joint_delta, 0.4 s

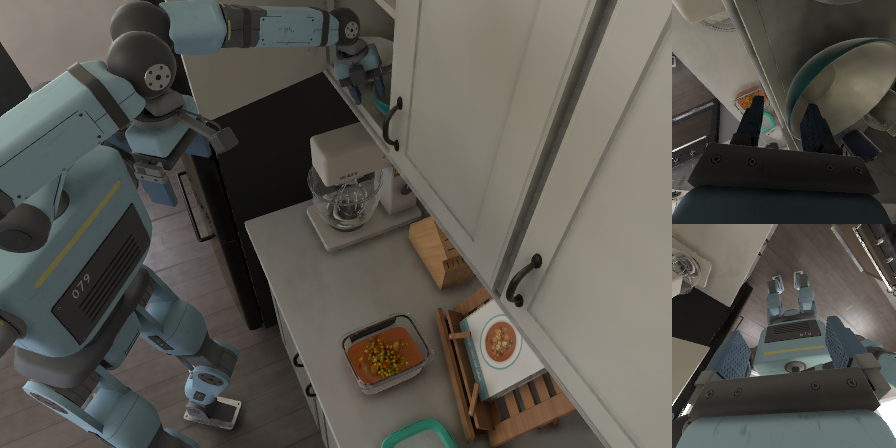R joints 154 12 -110 78 -29 101 -119, 433 -15 806, 0 0 -100, 0 -100 0, 94. L joints 152 -12 135 96 42 56 51, 580 512 605, 33 9 -94, 91 24 35, 47. Torso joints 495. Camera 820 -458 1313, -21 61 -76, 96 29 -3

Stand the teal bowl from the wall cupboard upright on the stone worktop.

R500501500501500500500500 L484508503494505492497500
